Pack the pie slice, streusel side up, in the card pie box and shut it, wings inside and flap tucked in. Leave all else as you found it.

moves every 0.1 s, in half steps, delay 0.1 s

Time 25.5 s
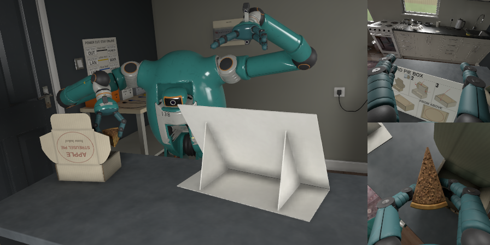C515 R422585543517584448405500470041t500470645i512526646m488531646e357558622 L534511493460532414409498541126t500575645i512426647m488426647e612532573

B486469489
B487471490
B488474491
B490478492
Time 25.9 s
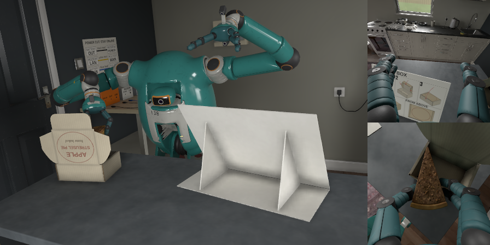C515 R408585554515584448404500473041t500470645i512526646m488531646e346558635 L519511501457532415410498544126t500575645i512426647m488426647e599532579

B492482493
B494486495
B496491497
B498495499
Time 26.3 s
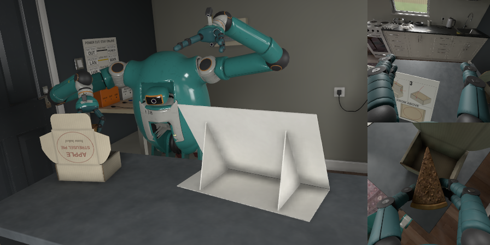C515 R400585561514584447403500474041t500470645i512526646m488531646e341558642 L510511506456532416411498546126t500575645i512426647m488426647e593532582

hold
hold
hold
hold
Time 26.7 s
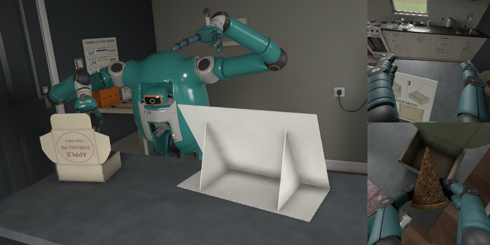C515 R400585562514584447403500474041t500470645i512526646m488531646e341558642 L509511506456532416411498546126t500575645i512426647m488426647e592532582

hold
R500500477500490500500 Lt500498500i500502500m500502500
R503502451500478500500 Lt500493503i500505502m500505502
R503504433500470500500 Lt500497500i500503500m500503500
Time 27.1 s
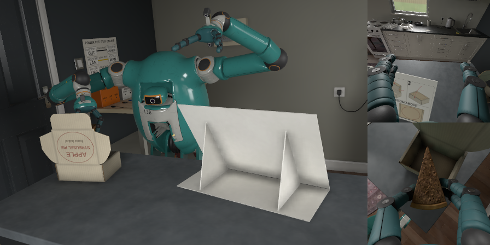C515 R400585557518584449406500467041t500470645i512526646m488531646e342559640 L509511506456532416411498546126t500573646i512428647m488428647e592532582

R506504425500466500500 Lt500496500i500504500m500504500
R504502422498466499500
R504502424498466499500 Lt500498499i500503499m500503499
R502504436500470500500 Lt500497499i500504499m500504499
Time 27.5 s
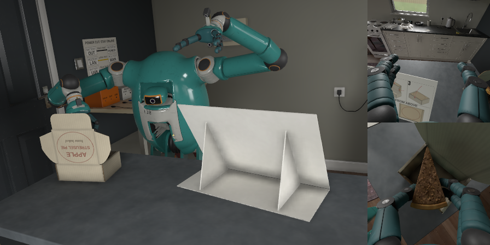C515 R401586541530584455417500444041t500470645i512526646m488531646e348560628 L509511506456532416411498546120t500569646i512432647m488432647e592532582

R503502449500476500500 Li500504500m500504500
R503500472498486501500 Lt500497500i500504500m500504500
R500498492498496501500 Lt500497500
Lt500496502i500504501m500504501
